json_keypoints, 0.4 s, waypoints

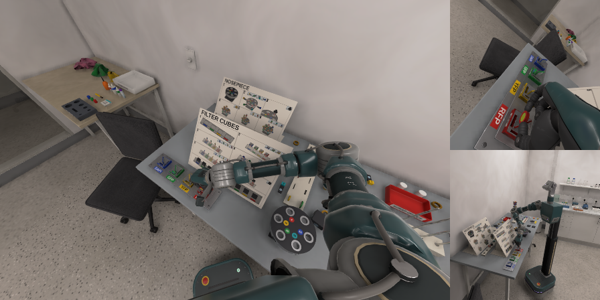R 429 6 58, 0 0 -100, 74 67 0, 11, tips 16 29 107, 18 64 108, 6 45 62, -10 43 56, -22 42 51. Base. Head -14 51. Camera 127 -22 678, 61 -15 -78, -24 -97 0
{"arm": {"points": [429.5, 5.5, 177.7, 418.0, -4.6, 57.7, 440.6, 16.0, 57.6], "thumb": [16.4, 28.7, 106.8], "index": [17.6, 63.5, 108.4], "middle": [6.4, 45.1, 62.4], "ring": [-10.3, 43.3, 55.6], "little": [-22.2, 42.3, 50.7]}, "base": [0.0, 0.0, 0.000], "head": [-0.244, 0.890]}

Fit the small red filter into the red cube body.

{"arm": {"points": [428.9, 6.0, 175.4, 422.2, -0.9, 55.3, 437.0, 12.5, 55.4], "thumb": [15.9, 32.5, 103.9], "index": [18.8, 56.3, 105.0], "middle": [6.4, 44.3, 63.2], "ring": [-10.6, 42.8, 55.4], "little": [-21.8, 42.3, 50.6]}, "base": [0.0, 0.1, 0.000]}
